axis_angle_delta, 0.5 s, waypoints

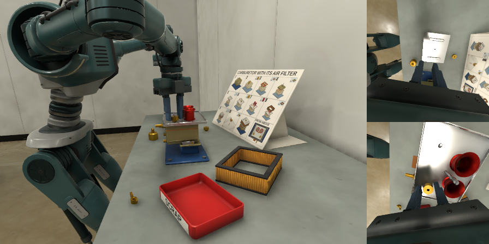R 358 -161 144, -1 1 -100, 89 46 -1, 31. L 346 155 232, 0 0 -100, 99 -12 0, 22. Base. Camera 342 -826 295, 6 97 -25, 100 -8 -5

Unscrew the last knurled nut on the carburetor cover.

right position: 0.0 0.0 0.0; rotation: -0.01 0.00 1.00 18.0; gripper: 1.7
left position: 0.0 0.0 0.0
